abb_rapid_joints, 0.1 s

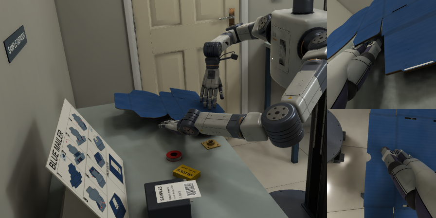R joints 30 76 -45 138 73 -77 -6, 315 -273 826, -19 -37 -91, 41 81 -41, 30, tips 55 104 74, 26 143 96, 5 155 100, -18 145 97, -40 122 85. L joints 60 41 -82 92 99 -30 -48, 558 48 774, 19 -26 -95, -21 93 -30, 29, tips 55 -104 75, 27 -143 98, 5 -153 102, -17 -145 97, -40 -123 86. Torso joints 628. Base. Camera 688 1268 1440, -7 -92 -39, -99 11 -9
T_ROB_R: MoveAbsJ [30.0,75.9,-44.5,138.1,73.2,-77.4,-6.4], vmax, fine, tool0;
T_ROB_R: g_MoveTo 30.3;
T_ROB_R: Set_thumb [55.4,103.7,74.4];
T_ROB_R: Set_index [26.4,143.4,96.4];
T_ROB_R: Set_middle [4.9,154.6,100.1];
T_ROB_R: Set_ring [-17.6,145.0,97.4];
T_ROB_R: Set_little [-39.7,122.3,84.9];
T_ROB_L: MoveAbsJ [60.2,41.1,-82.0,92.0,99.3,-29.6,-48.1], vmax, fine, tool0;
T_ROB_L: g_MoveTo 29.2;
T_ROB_L: Set_thumb [55.2,-103.6,74.6];
T_ROB_L: Set_index [26.6,-142.9,98.1];
T_ROB_L: Set_middle [4.7,-152.8,101.9];
T_ROB_L: Set_ring [-17.4,-144.9,96.9];
T_ROB_L: Set_little [-39.7,-122.8,85.5];
Set_torso [628.1];
Set_base [0.0,0.0,0.0];

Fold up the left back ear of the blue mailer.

T_ROB_R: MoveAbsJ [30.2,75.6,-44.6,138.0,73.0,-78.1,-6.2], vmax, fine, tool0;
T_ROB_R: g_MoveTo 29.0;
T_ROB_R: Set_thumb [54.8,104.4,74.4];
T_ROB_R: Set_index [26.3,144.2,95.7];
T_ROB_R: Set_middle [2.9,150.6,104.1];
T_ROB_R: Set_ring [-17.5,144.9,97.9];
T_ROB_R: Set_little [-39.9,122.8,84.5];
T_ROB_L: MoveAbsJ [60.8,37.4,-83.2,91.1,94.8,-27.5,-43.4], vmax, fine, tool0;
T_ROB_L: g_MoveTo 28.8;
T_ROB_L: Set_index [26.6,-140.9,99.1];
T_ROB_L: Set_middle [4.7,-153.2,102.7];
T_ROB_L: Set_ring [-17.4,-145.1,96.9];
Set_base [-0.2,0.0,0.0];
